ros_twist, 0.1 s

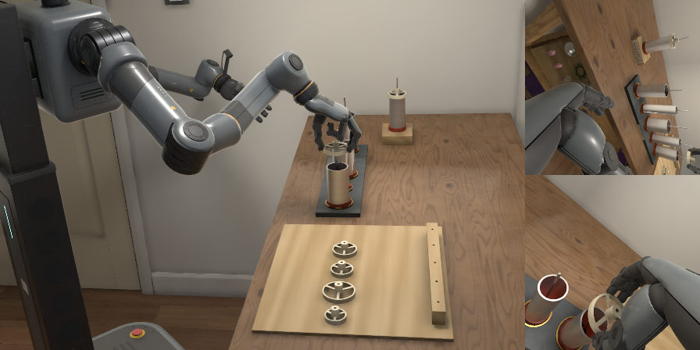R 519 -430 171, 0 -2 -100, 68 -73 1, 52, tips 17 12 123, 27 80 124, 6 81 124, -13 42 57. L 632 95 137, -33 -94 3, -68 26 68, 96, tips 17 13 122, 29 -106 123, 6 -107 125, -18 -107 121. Base. Camera -513 -1656 821, 50 76 -41, 81 -58 -8

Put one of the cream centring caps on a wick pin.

right_twist: {linear: {x: -0.002, y: 0.001, z: -0.110}, angular: {x: 0.00, y: 0.00, z: 0.00}}
right_gripper: {position: 0.037}
right_thumb: {thumb_x: 0.000, thumb_y: 0.000, thumb_z: 0.000}
right_index: {index_x: 0.000, index_y: 0.000, index_z: 0.000}
right_middle: {middle_x: 0.000, middle_y: 0.000, middle_z: 0.000}
right_ring: {ring_x: 0.000, ring_y: 0.000, ring_z: 0.000}
left_twist: {linear: {x: 0.000, y: 0.000, z: 0.000}, angular: {x: 0.00, y: 0.00, z: 0.00}}
left_gripper: {position: 0.096}
left_thumb: {thumb_x: 0.000, thumb_y: 0.000, thumb_z: 0.000}
left_index: {index_x: 0.000, index_y: 0.000, index_z: 0.000}
left_middle: {middle_x: 0.000, middle_y: 0.000, middle_z: 0.000}
left_ring: {ring_x: 0.000, ring_y: 0.000, ring_z: 0.000}
cmd_vel: {linear: {x: 0.000, y: 0.000}, angular: {z: 0.00}}
